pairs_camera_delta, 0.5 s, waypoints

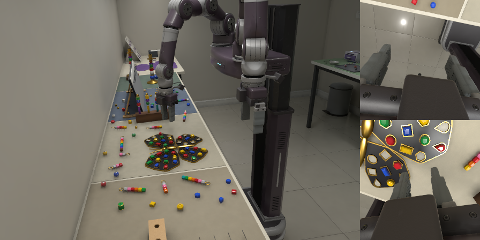R -54 -10 1288, 6 92 39, -75 -22 63, 37. L 224 8 855, 6 92 40, -14 -39 91, 94. Base. Camera 599, -6 -92 -40

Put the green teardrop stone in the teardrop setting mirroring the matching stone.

R: position x=-37 y=-108 z=+82 rotation rx=+2.7 ry=+31.2 rz=+13.6 | L: position x=+0 y=+1 z=-1 rotation rx=-0.3 ry=+0.0 rz=-0.1 | base forward=+0 left=+0 turn_left=+0.0
